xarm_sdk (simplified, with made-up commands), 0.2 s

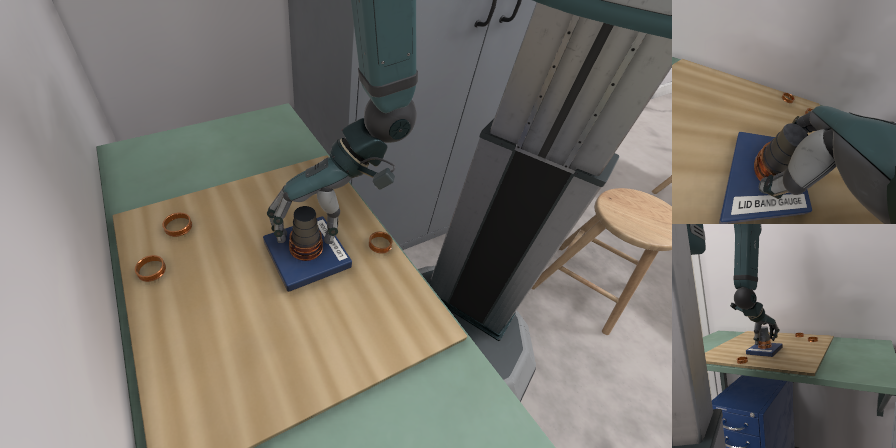R 449 -226 65, 25 12 -96, 61 -79 6, 64, tips 15 7 125, 21 86 126, 4 86 126. Base. Camera 762 80 560, -54 -42 -73, -63 78 2
arm.set_servo_cartesian([448.7, -225.7, 65.2, 176.6, -15.8, 38.7])
arm.set_gripper_position(562)
arm.move_thumb(15.0, 7.2, 124.5)
arm.move_index(21.4, 85.9, 126.0)
arm.move_middle(4.1, 85.6, 125.6)
base.move(0.0, 0.0, 0.0)

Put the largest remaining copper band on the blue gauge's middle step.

arm.set_servo_cartesian([448.8, -225.7, 84.1, 176.6, -16.0, 38.4])
arm.set_gripper_position(560)
arm.move_thumb(15.0, 7.6, 124.5)
arm.move_index(21.4, 86.6, 126.0)
arm.move_middle(4.1, 86.2, 125.6)
base.move(-0.2, 0.0, 0.0)
